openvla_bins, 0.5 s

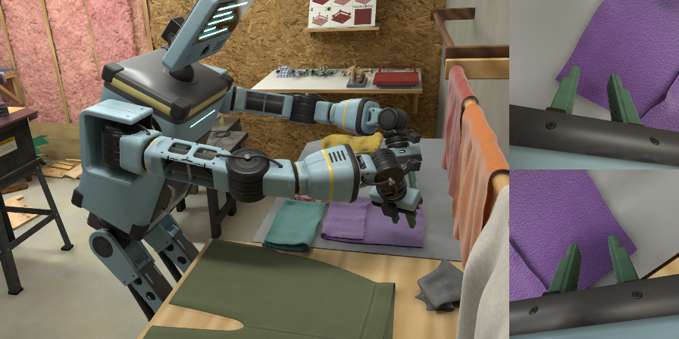R 379 130 1244, 41 63 66, 75 19 -64, 34. L 439 56 1420, 13 98 -15, -99 12 -10, 34. Base. Camera 1512, -7 -92 -38

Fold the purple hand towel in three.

148 140 123 151 165 122 84 147 138 130 98 103 112 80 128 128 128
